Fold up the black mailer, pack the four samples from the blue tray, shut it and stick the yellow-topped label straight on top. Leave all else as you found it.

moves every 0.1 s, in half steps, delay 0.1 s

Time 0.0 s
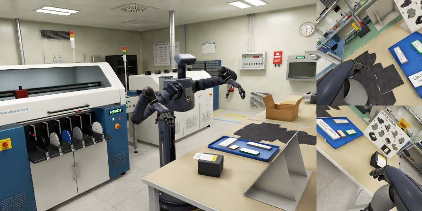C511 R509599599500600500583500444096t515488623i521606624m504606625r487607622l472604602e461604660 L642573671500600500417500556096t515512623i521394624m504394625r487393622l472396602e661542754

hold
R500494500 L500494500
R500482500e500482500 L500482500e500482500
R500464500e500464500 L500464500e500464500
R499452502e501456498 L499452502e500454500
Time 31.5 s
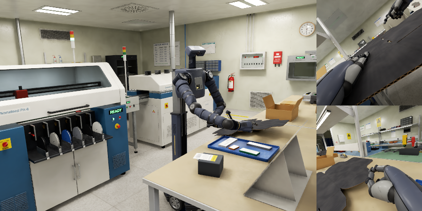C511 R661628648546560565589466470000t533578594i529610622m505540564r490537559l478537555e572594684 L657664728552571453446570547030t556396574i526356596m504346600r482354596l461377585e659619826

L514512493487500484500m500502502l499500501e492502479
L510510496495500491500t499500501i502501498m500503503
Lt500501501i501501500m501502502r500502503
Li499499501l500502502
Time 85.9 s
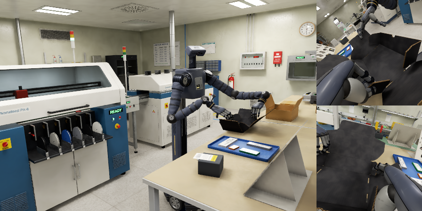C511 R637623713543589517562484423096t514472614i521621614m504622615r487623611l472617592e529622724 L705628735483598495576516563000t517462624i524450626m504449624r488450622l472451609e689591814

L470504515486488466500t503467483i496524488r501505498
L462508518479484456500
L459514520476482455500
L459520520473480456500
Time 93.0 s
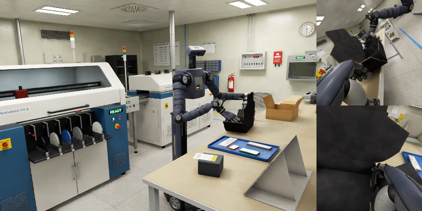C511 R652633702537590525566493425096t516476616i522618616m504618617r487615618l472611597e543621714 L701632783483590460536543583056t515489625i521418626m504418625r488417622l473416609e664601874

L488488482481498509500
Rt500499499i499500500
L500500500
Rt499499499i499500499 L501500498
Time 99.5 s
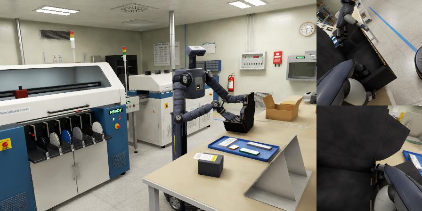C511 R652634702536590525566494425096t516473614i523619617m504620617r488613618l472610598e543621714 L685640746502600503555497583021t515468623i521432625m504432625r488432621l472435609e680604837

Lt503475490i499517495m500509497r500503499
Lt503473489i500518495m500510497l500501500
L500500500497500501500
L498500499491500507500t503472488i499518494m500509497r500502500l500501500
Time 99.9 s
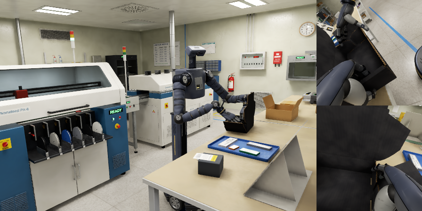C511 R652634702536590525566494425096t516473614i523619617m504620617r488613618l472610598e543621714 L686640746502600503556496583018t516467623i521434625m504434624r488434621l472435609e680604837

L498500499485500509500t503472487i499517494m500509497l500502500
L501498503485500509500t503473487i499518494m500509497r500502500
L501496503488500508500t503478490r500502500l500502500
Lt503480491i499517494r500502500l500502500
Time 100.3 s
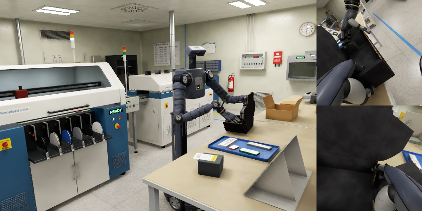C511 R652634702536590525566494425096t515473614i523619617m503621617r488613618l472610598e543621714 L685640746496600494555507583004t516458621i521439624m504439623r488436620l472437609e678606840

L500500500t503479490i499518493m501508497r500502500l501503499
Lt503478490m501509497r500502500
Lr500502500
hold
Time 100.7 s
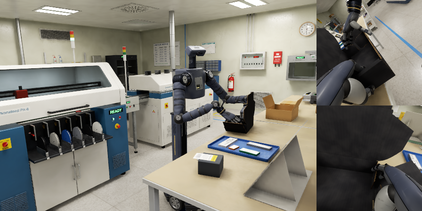C511 R652634702536590525566495425096t515473614i523619617m503621617r488613618l472610598e543621714 L685640746494599492555510583004t516458621i521440624m504440624r488438621l472438609e678606841

Li499518493r500502499l500501500
L502498501
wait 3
L498508499511498494500
L496516498521498485500
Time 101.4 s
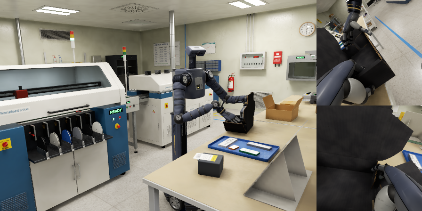C511 R652634702536590525566495425096t515473614i523619617m503621617r488613618l472610598e543621714 L686640746494599492555510583004t516458622i521440625m505440624r488439620l472438609e678606841

L497518497519500486500t503476489i499519492m500510496l500502500
L499524497515500491500
Rt500499499i498503497m501501498r500510493l500509492 L502524501509500495500
Lt504471485i500516494m500507498l500502500
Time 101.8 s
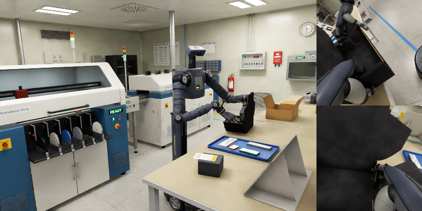C511 R652634702536590525566494425096t515473614i523619617m503621617r488613618l472610598e543621714 L685641746503600504555495583004t516460622i520442624m504441623r488440620l472440609e680604837

Rt500499499m501501498r500507495 L504524502
Ri499502498
Rt501498499i499502498m502500500
Rm502500501 L503518499t502485494i501509497m500504499
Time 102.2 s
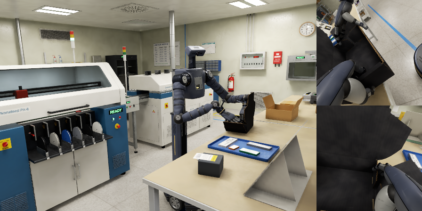C511 R652634702536590526566495425096t514472614i522621614m503623614r487623611l471619590e543621714 L685641746504600505555494583004t516459622i519441624m504441624r488440620l472441609e680604837

Ri498502499 L502510494501500503500t500501500i500501500m500501500l500499500
L501506492t500501500i499499500m500499500r500498500l500498500
Ri498502500m503499501 Lt500502500i499497500m500497500r500497500l500497500
Rm503498501 Lt500502500i500496500m500495500r500495500l500496500
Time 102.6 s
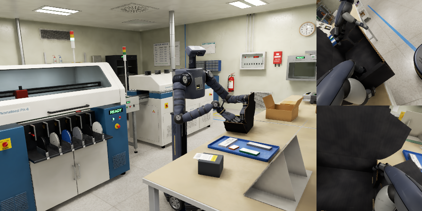C511 R652634702536590526566495425096t515472613i522622613m503624615r487623611l471619590e543621714 L685642745503600505556494583008t516463623i519440625m504440624r488439620l472440609e680604836

Lt499509500i500491500m500492500r500492501l499489500
Rm503497501 L500480500t499512501i501493501m500494501r500494501l500491500
L502444501m500496501l500493500
Ri497500500 L504420502t500505501m500498501r500499501
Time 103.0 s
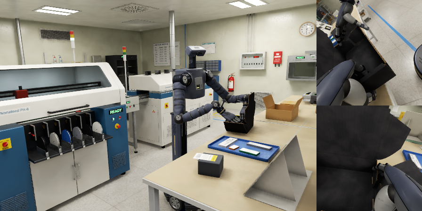C511 R652634702536590526566495425096t515471613i522623614m503624615r487623611l471619590e543621714 L685639745503600505555494583026t515473624i520432625m504432625r488431621l472430609e680604835

Rm503497501 L504416502i501500500
L508434508503500499500
Ri497500499m504497501 L512466518509500495500
Rm504496501 L513496521509500493500i500499500
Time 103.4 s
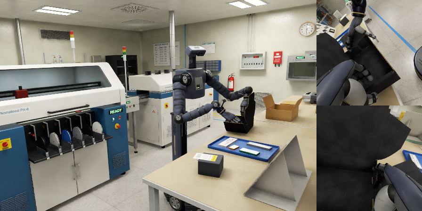C511 R652634702536590526566495425096t515471613i522622614m503623615r487623611l471619590e543621714 L687623746504600506555492583030t515476624i521431625m504431625r488431622l472428609e685599834

Rt500501501i497500499 L508514512506500496500
L504522506
L502522501
L501526503
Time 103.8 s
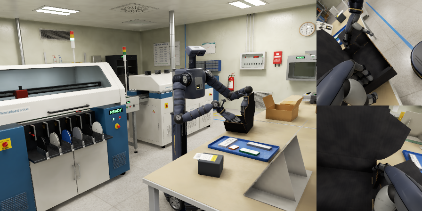C511 R652634702536590525566495425096t515472614i522621614m503623615r487623611l471619590e543621714 L688624749507599509555489583029t515476624i521432625m504432624r488431622l472428609e686598835

L503532503m500497501
Ri496502499 L504534506
L506534507i500495502m500494503
L504534506m501493503
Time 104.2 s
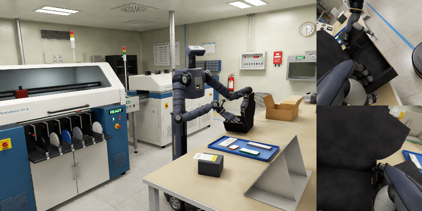C511 R652634702536590525566495425096t515472614i522621614m503623615r487623611l471619590e543621714 L688625748506600508555490583026t515476624i521435624m504435623r488431622l472428609e686598835

Rm505496502 L504536502i500493502m501492504
L502536501i500492503m500491504
Rt500499499 Li500490503m500489505
L503536503i500489503m500487505
